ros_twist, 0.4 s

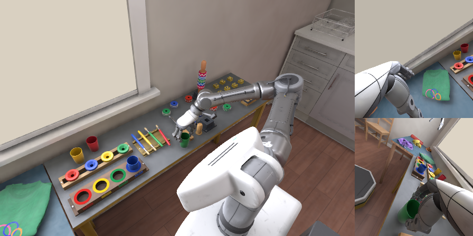R 490 -347 66, 0 0 -100, 30 96 0, 44, tips 13 19 134, 26 79 135, 6 79 135, -11 44 69. L 548 421 338, 0 0 -100, -100 0 0, 104, tips 9 10 133, 25 -112 135, 7 -113 135, -11 -113 131. Base. Camera 21 223 895, 49 -53 -69, -71 -70 3

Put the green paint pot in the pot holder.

right_twist: {linear: {x: 0.001, y: 0.005, z: 0.142}, angular: {x: 0.00, y: 0.00, z: 0.00}}
right_gripper: {position: 0.029}
right_thumb: {thumb_x: 0.000, thumb_y: 0.004, thumb_z: -0.001}
right_index: {index_x: -0.001, index_y: -0.003, index_z: -0.001}
right_middle: {middle_x: 0.000, middle_y: -0.002, middle_z: 0.000}
right_ring: {ring_x: 0.000, ring_y: 0.000, ring_z: -0.007}
left_twist: {linear: {x: 0.000, y: 0.000, z: 0.000}, angular: {x: 0.00, y: 0.00, z: 0.00}}
left_gripper: {position: 0.104}
left_thumb: {thumb_x: 0.000, thumb_y: 0.000, thumb_z: 0.000}
left_index: {index_x: 0.000, index_y: 0.000, index_z: 0.000}
left_middle: {middle_x: 0.000, middle_y: 0.000, middle_z: 0.000}
left_ring: {ring_x: 0.000, ring_y: 0.000, ring_z: 0.000}
cmd_vel: {linear: {x: 0.000, y: 0.000}, angular: {z: 0.000}}
